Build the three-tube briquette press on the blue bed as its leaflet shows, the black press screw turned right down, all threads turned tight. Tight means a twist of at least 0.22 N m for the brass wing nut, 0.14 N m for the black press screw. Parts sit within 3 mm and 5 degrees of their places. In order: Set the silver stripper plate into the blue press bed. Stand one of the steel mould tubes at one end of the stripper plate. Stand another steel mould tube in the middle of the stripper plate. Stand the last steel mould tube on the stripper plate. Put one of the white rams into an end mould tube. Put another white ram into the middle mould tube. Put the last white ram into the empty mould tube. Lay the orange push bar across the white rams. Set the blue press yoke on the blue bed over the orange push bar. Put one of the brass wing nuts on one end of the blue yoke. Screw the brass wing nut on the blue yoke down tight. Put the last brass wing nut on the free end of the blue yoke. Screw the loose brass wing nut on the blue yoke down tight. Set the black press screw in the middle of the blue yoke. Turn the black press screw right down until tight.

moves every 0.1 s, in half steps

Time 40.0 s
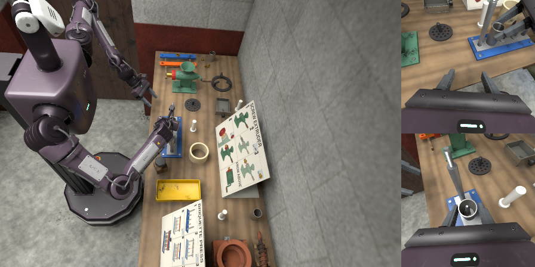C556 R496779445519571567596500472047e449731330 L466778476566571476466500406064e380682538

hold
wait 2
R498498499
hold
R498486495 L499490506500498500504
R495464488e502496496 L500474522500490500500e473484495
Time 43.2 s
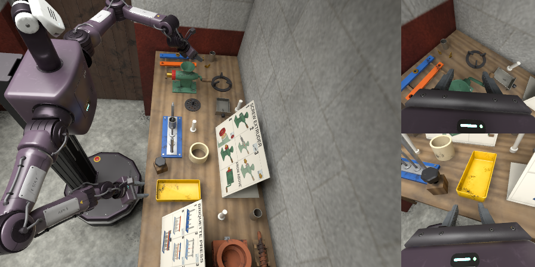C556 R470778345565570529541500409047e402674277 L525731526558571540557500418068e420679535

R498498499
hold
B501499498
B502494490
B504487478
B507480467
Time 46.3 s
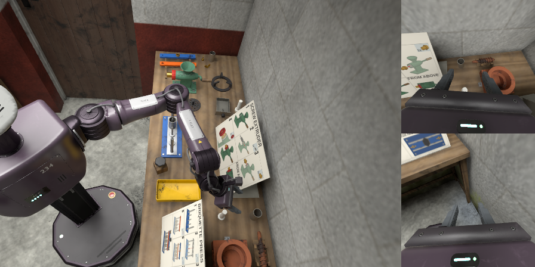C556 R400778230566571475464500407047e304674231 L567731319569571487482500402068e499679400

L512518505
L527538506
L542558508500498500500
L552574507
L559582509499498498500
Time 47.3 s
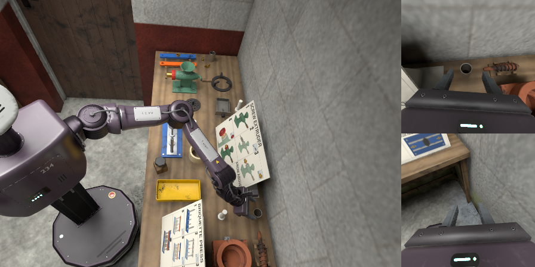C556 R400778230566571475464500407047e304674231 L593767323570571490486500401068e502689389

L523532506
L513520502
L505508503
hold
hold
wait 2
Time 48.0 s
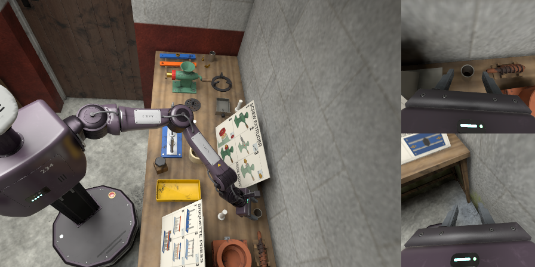C556 R400778230566571475464500407047e304674231 L596770323570571490486500401068e503692386

L506516500500498500500e504500480
L515532500e506512465
L520536498
L518540498
L515532500
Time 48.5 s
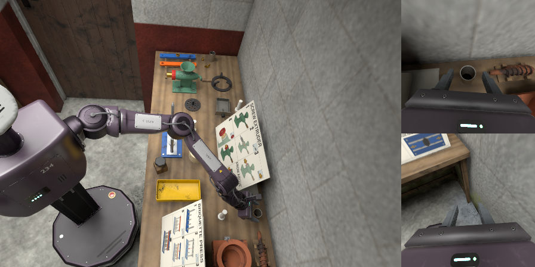C556 R400778230566571475464500407047e304674231 L600778323570571491487500401068e504695379

L509520501499500498460
L504512501499500498460
L503508501500500500460
L500502500500500500460
L497500499500500500460
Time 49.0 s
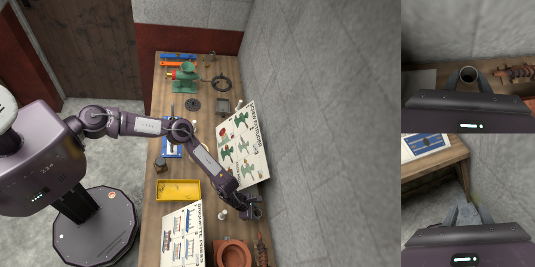C556 R400778230566571475464500407047e304674231 L602783322570571490487500401040e504698375

L496498501500500500490
L496498501500500500490
L498498501500500500490
hold
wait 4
L496476501
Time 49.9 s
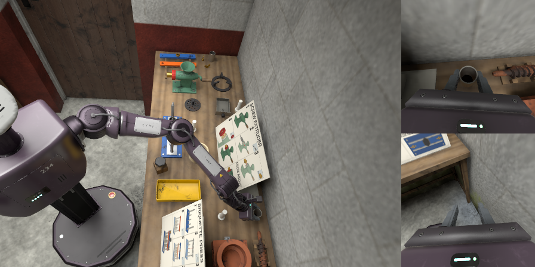C556 R400778230566571475464500407047e304674231 L602783322570571491487500401040e504698375

L492452500
L479432498
L459422496
L444416494
L437414492
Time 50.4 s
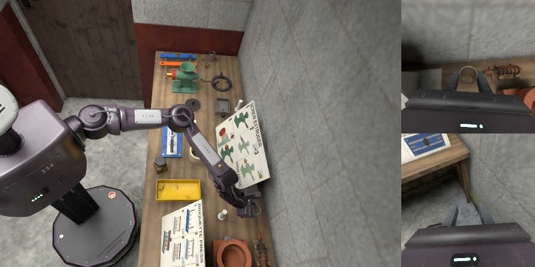C556 R400778230566571475464500407047e304673231 L594766321570571491487500401040e503689387

L434414491
L434416489
L438422490
L443428493
L452438494e499480504
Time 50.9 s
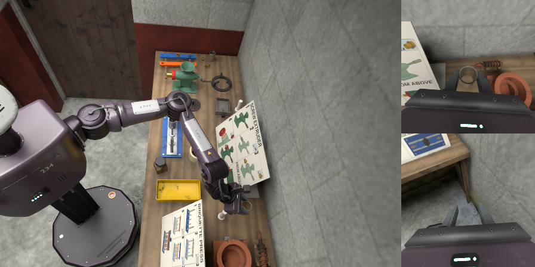C556 R400778230566571475464500407047e304674231 L577744319570571490486500401040e501683396

L463450495e501482497
L474464496
L482478497
L489488499
hold
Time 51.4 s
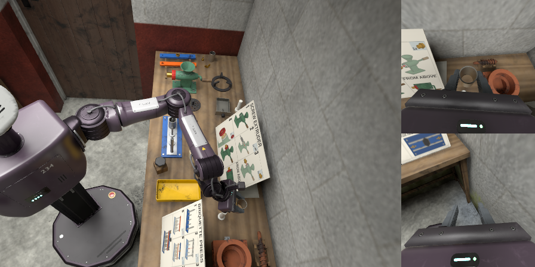C556 R400778230566571475464500407047e304674231 L570736318570571491487500401040e501680396

hold
hold
B500500502
B498500510
B496500521
B495500532
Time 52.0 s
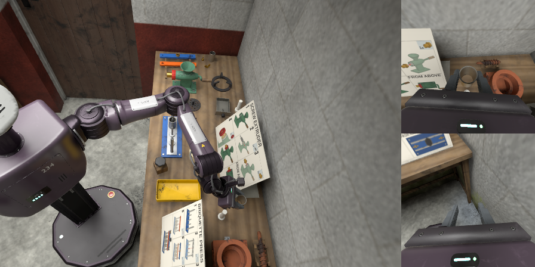C556 R403778231567571477467500406047e307674229 L570736324570571493490500401040e498680401

B494501542
B492501551
B490500558
B489500565
B488500570
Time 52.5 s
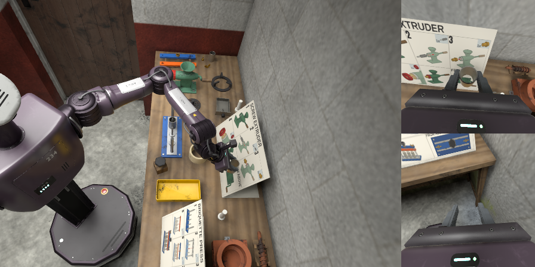C556 R421778241570571491487500401047e328673219 L566736367570571508510500401040e479680427

B488500574
B488500576
B488500577
B488500575
B488500573
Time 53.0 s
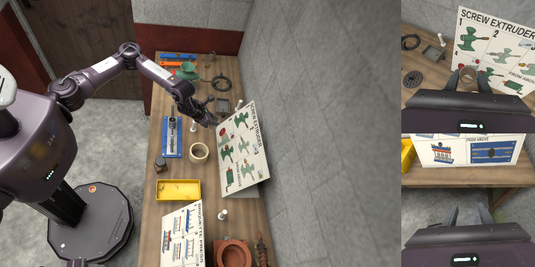C556 R443778262570571512517500401047e359674214 L544736424565571528539500408040e444680457

B489501568
B490501563
B491500556
B492500547
B494500538
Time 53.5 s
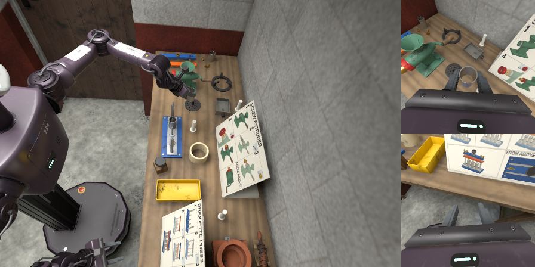C556 R455778282565571528539500408047e385674216 L516736464557571542559500419040e411680472

B495500528
B497500517
B499500507
hold
hold
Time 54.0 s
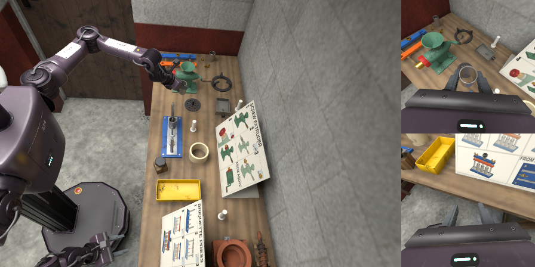C556 R457778288563571532544500410047e391674217 L508736472554571545564500423040e403680474

hold
hold
hold
L491498479500508500500
L485498454500518500500
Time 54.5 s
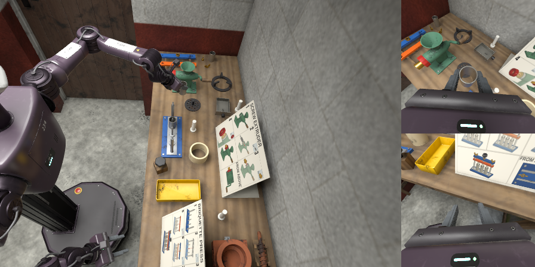C556 R457778288563571532544500410047e391674217 L507736471555571544562500421040e402680475

L476496433500526500500
L471498418500532500500
L470502409500536500500
L470510404500538500500
L471526410500540500500
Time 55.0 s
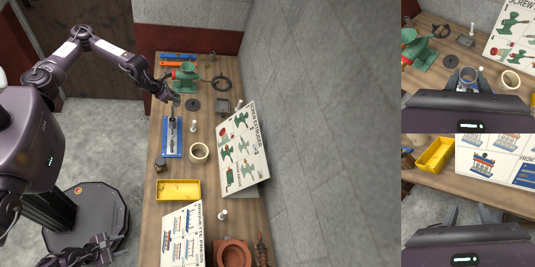C556 R457778288563571532544500410047e391674217 L500737448566571525535501406040e395681477

L474542420498538499500
L477548436498534499500
L480546451500528500500
L487538467500520500500
L491530479498512499500
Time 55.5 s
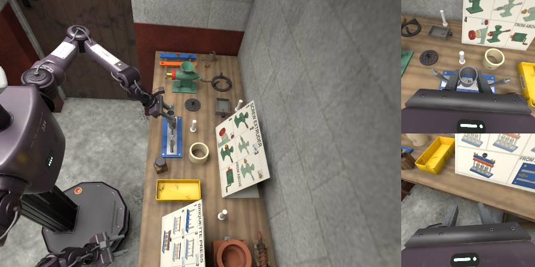C556 R457778288563571532544500410047e391674217 L495749431570571505506500400040e389684478

L494526490498506499500
L496524495500504500500
L498518499
L498516499
L497508501
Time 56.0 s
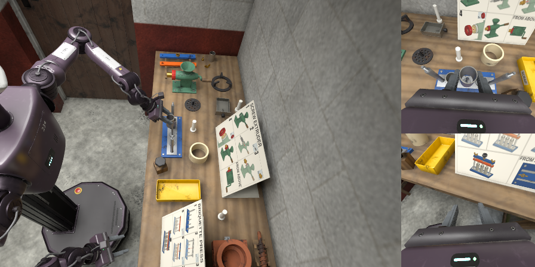C556 R457778288563571532544500410047e391674217 L494755430571571502503500400040e389685478

hold
hold
hold
hold
L511506497
L519518495
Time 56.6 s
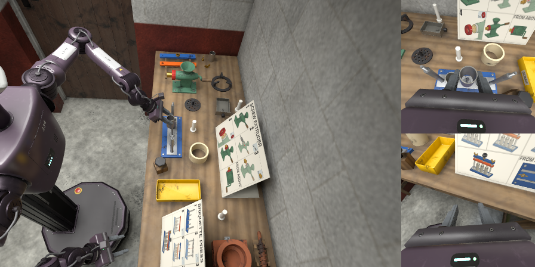C556 R457778288563571532544500410047e391674217 L495756430571571502503500400040e391686478

L513540498e525508493
L502556501501500498500e518512492
L498560499e517516494
L496558500
L497546501
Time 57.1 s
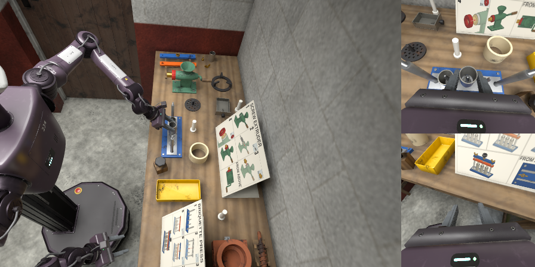C556 R457778288563571532544500410047e391674217 L497771429571570502503500400040e396689476

L497532501
L497524498
L497516501
L497508501
hold
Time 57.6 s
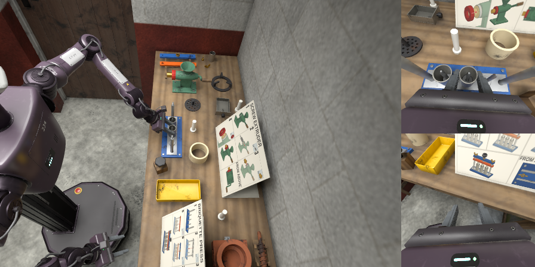C556 R457778288563571532544500410047e391674217 L497778430571570502503500400040e398692475

hold
hold
hold
L498500499500500500510
L498498499500500500507
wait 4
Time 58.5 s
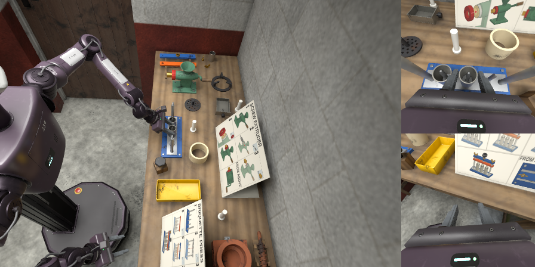C556 R457778288563571532544500410047e391674217 L497778429571570502503500400047e398692475

hold
hold
L491478499500500500521
L484458504500498500500
L472450528500490500500
L461454551500482500500
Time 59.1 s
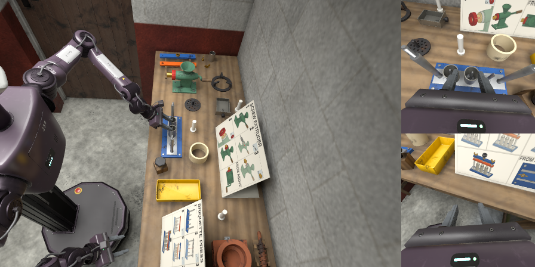C556 R457778287563571532544500410047e391674217 L493769433571570506508500400051e392689477

L456468576500476500500
L454484591500470500500
L453488598500466500500
L450488598500466500500
L450488598500468500500
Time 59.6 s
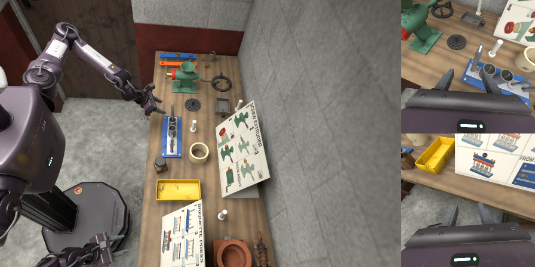C556 R457778288563571532544500410047e391674217 L480765459566570526537500407068e375683479

L451490597500468500500
L451490597500466500500
L450488598500466500500
L450488598500466500500e462494494
L449488596500466500500
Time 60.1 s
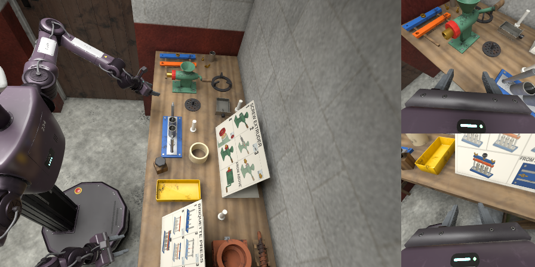C556 R457778288564571532544500410047e391674217 L467762487554571546565499424068e363679478

L449488596500466500500
L448490595500468500500
L452488590500470500500
L456488581502472501500
L462490566502476501500
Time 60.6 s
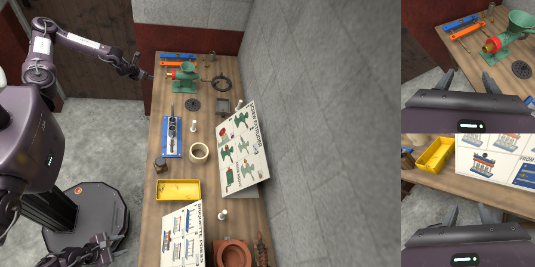C556 R457778288563571532544500410047e391674217 L454759512539571559584500445068e357677477

L470492552500480500500
L479494536500486500500
L487494523500492500500
L492496509500496500500
hold
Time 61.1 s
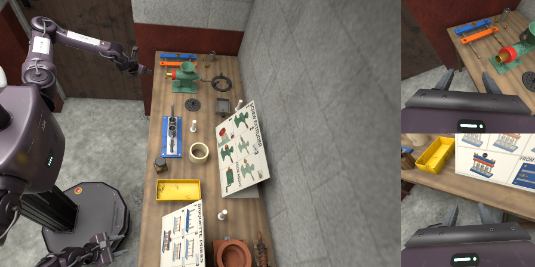C556 R457778288563571532544500410047e391674217 L450758519533571562589500454068e356677477

L498498499
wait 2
B500504498
B500511494
B499519490
B499526486
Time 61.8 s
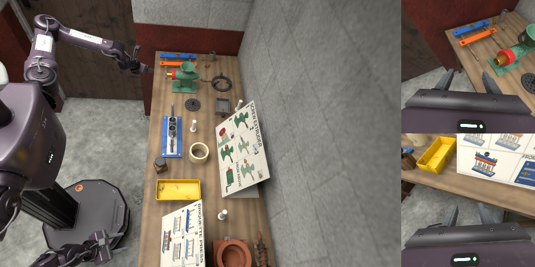C556 R455778291564570530542500409047e388674221 L453758522534571562588500452068e358677481

B499533483
B499539480
B499544476
B499549473
B499553471
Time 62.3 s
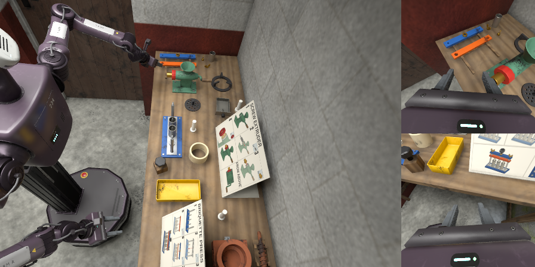C556 R448778307567571524534500406047e376674242 L467758538540571558583500444068e368677504

B500557470
B500560468
B499561467
B499561467
B499561467
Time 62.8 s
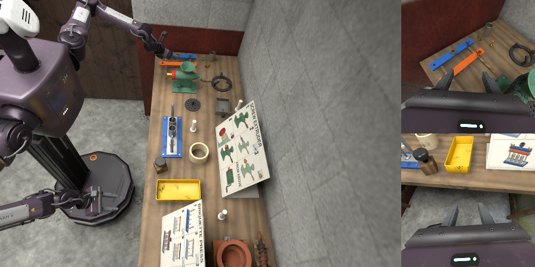C556 R440778331569570516522500402047e361674275 L489758557547571553575500434068e385677535

B499560468
B499558469
B500554471
B500550473
B499546475
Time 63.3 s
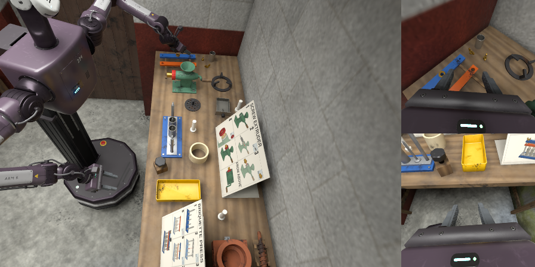C556 R436778353570571507511500401047e351674307 L510758572552571547567500426068e406677563

B499541478
B499534481
B499528485
B499521489
B500513493
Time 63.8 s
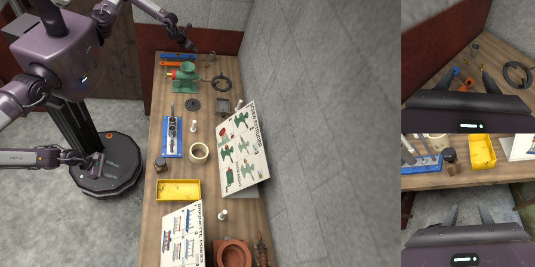C556 R435778364571571503504500400047e346674326 L522758579555571544562500422068e418677577

B500506497
hold
hold
hold
hold
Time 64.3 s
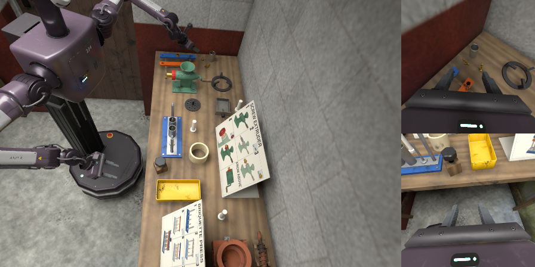C556 R435778365571571503504500400047e346674327 L522758579555571544562500422068e419677578

hold
hold
hold
hold
L515506508
L536514520
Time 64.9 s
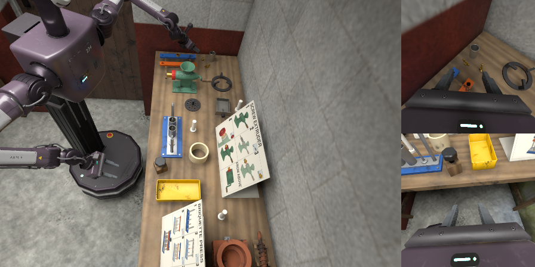C556 R435778365571570503504500400047e346674327 L524759580556571544562500422068e421678578

L557524532
L570528538
L572530538
L568528537
L559522532
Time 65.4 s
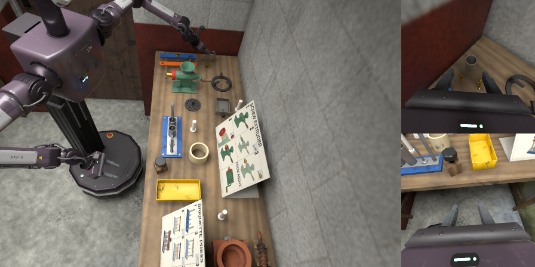C556 R435778365571571503504500400047e346674327 L543767590555571544562500422068e437682573

L546516525
L529510515502502500500
L517504510
L508500505
hold
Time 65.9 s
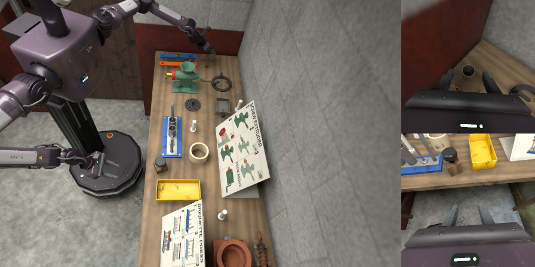C556 R435778365571571503504500400047e346674327 L552770594555571544562500421068e445685569

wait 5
L496496498
hold
hold
hold
L506514505
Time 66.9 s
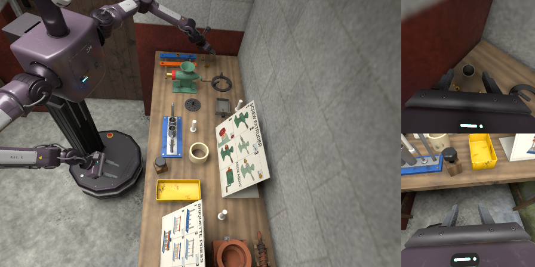C556 R435778365571571503504500400047e346674327 L551770594556571544562500421068e445685569

L513532509
L517540510
L517538510498500498500
L511530509
L505520507500500500460
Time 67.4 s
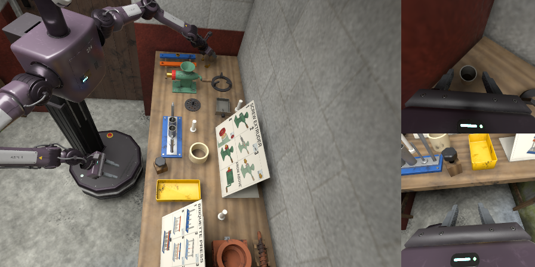C556 R435778365571571503504500400047e346674327 L556781597556571543562499421068e452691564

L504512502500500500460
L502506502500500498460
L500502500
L498498500502500500460
L496498500500500500460
